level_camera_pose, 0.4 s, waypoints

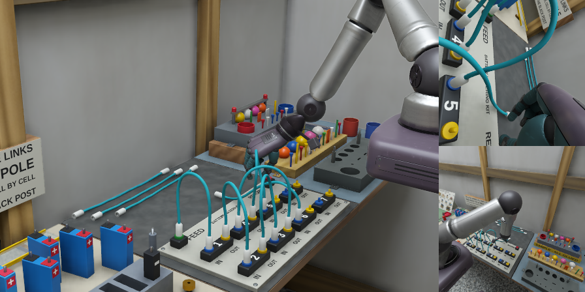R 121 623 1463, -13 95 29, -94 -3 -34, 11, tips 15 28 124, 15 66 125, 6 43 74, -10 40 66, -22 39 59. Base. Camera 714, 1 35 94, 100 -3 0
R530656616487595529406497466011t500500500i500500500m500500500r500500500l500500500 B500500500

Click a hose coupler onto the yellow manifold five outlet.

R508662624463584540424497436012i500499500
